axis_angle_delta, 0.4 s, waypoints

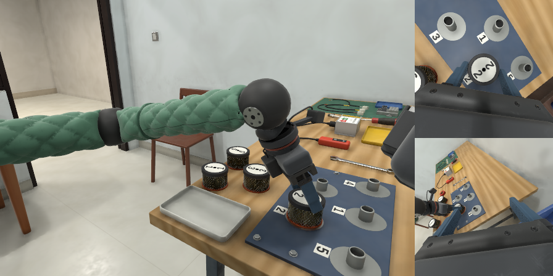R 505 -531 245, 87 -5 -49, -17 -97 -19, 110. L 738 -310 58, 35 -30 -89, -64 -77 1, 69. Camera 290 -478 340, 67 66 -34, 69 -72 -2

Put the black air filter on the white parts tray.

right position: 0.0 0.0 0.0; rotation: -0.63 -0.78 -0.03 0.1
left position: -0.5 0.9 3.7; rotation: 0.56 -0.80 0.20 0.1; gripper: 5.9
